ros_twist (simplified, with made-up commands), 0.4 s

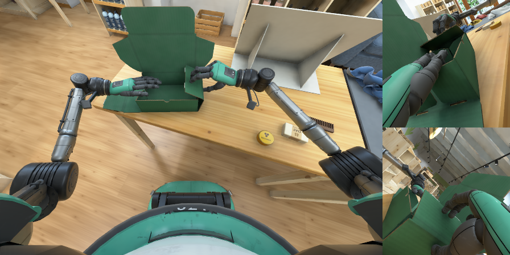R 540 -33 91, 23 73 -64, 2 66 75, 57, tips 15 11 124, 24 83 125, 6 83 125, -10 40 66, -22 39 60. L 526 199 8, -1 -56 -83, -25 81 -54, 30, tips 57 -103 75, 27 -143 97, 4 -153 102, -18 -144 98, -40 -123 86. Base. Head 0 50. Camera 169 -2 458, 45 0 -89, 0 -100 0

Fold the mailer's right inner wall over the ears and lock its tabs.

right_twist: {linear: {x: 0.000, y: 0.022, z: 0.000}, angular: {x: -0.10, y: 0.02, z: -0.02}}
right_gripper: {position: 0.055}
right_thumb: {thumb_x: 0.000, thumb_y: 0.000, thumb_z: 0.000}
right_index: {index_x: 0.000, index_y: 0.000, index_z: 0.000}
right_middle: {middle_x: 0.000, middle_y: 0.000, middle_z: 0.000}
right_ring: {ring_x: 0.000, ring_y: 0.000, ring_z: 0.000}
right_little: {little_x: 0.000, little_y: 0.000, little_z: 0.000}
left_twist: {linear: {x: -0.001, y: -0.001, z: 0.002}, angular: {x: 0.00, y: 0.00, z: 0.00}}
left_gripper: {position: 0.033}
left_thumb: {thumb_x: 0.005, thumb_y: 0.003, thumb_z: -0.003}
left_index: {index_x: 0.000, index_y: 0.000, index_z: 0.000}
left_middle: {middle_x: 0.000, middle_y: 0.000, middle_z: 0.000}
left_ring: {ring_x: 0.000, ring_y: 0.000, ring_z: 0.000}
left_little: {little_x: 0.000, little_y: 0.004, little_z: 0.004}
cmd_vel: {linear: {x: 0.000, y: 0.000}, angular: {z: 0.000}}
head: {pan: 0.00, tilt: 0.00}
